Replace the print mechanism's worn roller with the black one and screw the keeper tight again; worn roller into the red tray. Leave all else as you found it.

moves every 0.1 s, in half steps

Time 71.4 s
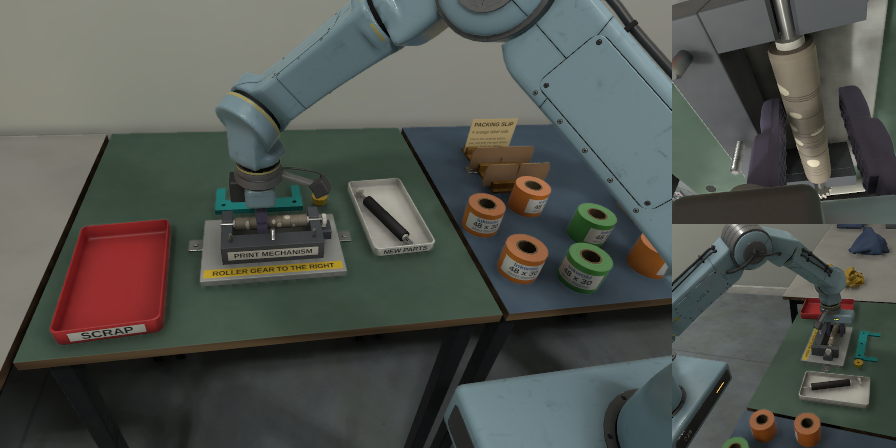C540 R476619385500600500483500599033e537519358

hold
hold
R500500500500500500480
hold
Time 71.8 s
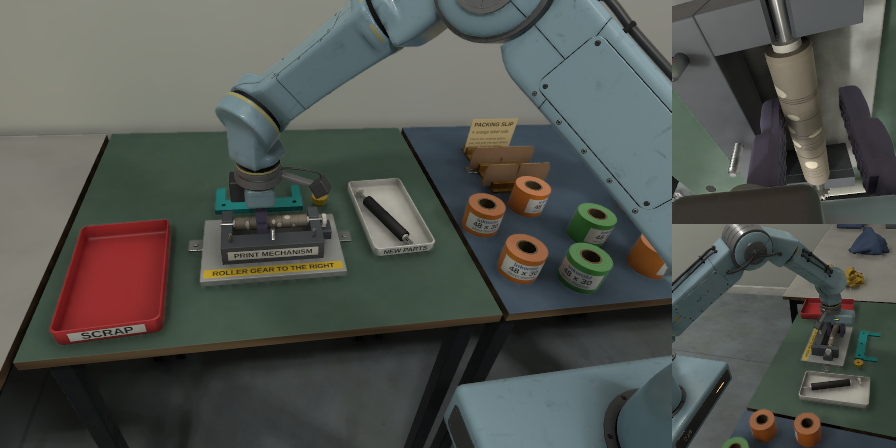C540 R476619385500600500483500599033e537519359

hold
hold
hold
hold
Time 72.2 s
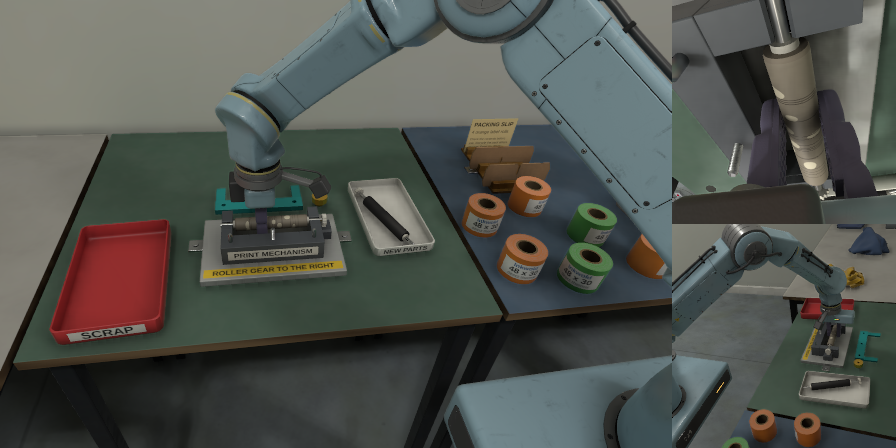C540 R476619385500600500483500599021e537519359

hold
R501500498500500500490
hold
hold
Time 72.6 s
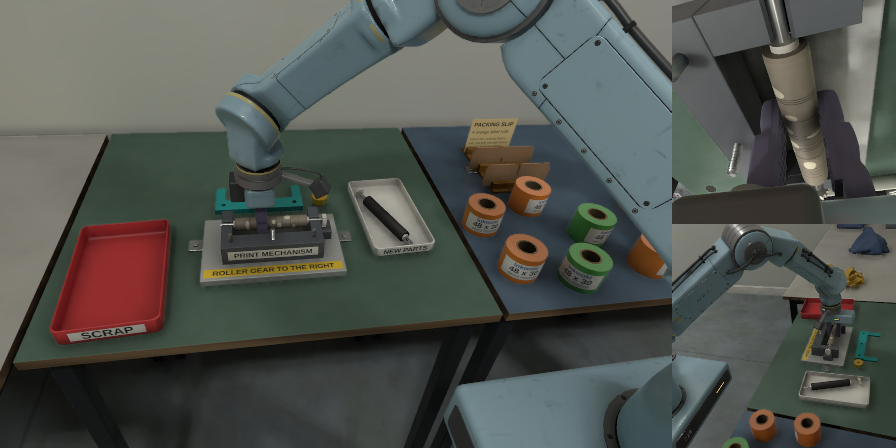C540 R476619385500600500483500599020e537519359

hold
hold
R501474498
R499446497498498499500
R489426491500488500500
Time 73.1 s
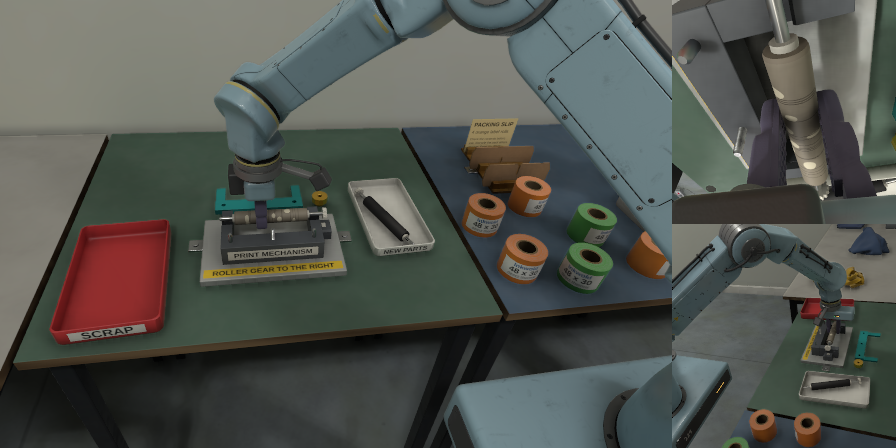C540 R476613385500600500483500598020e538516357

R476430485501474498500
R459454474500454500500
R448484465498440499500
R443500461500436500500
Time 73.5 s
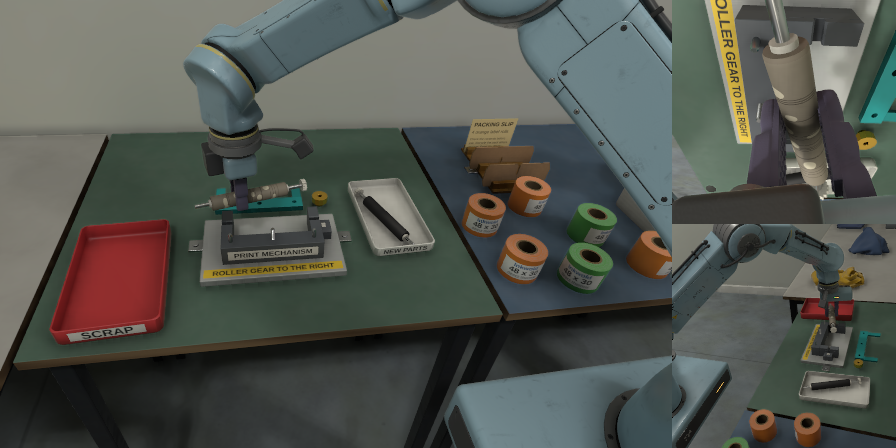C540 R468603380501600500453501588020e537515355

R441502460500436500500
R443500461499434502500
R442502462499434502500
R443500461500434500500
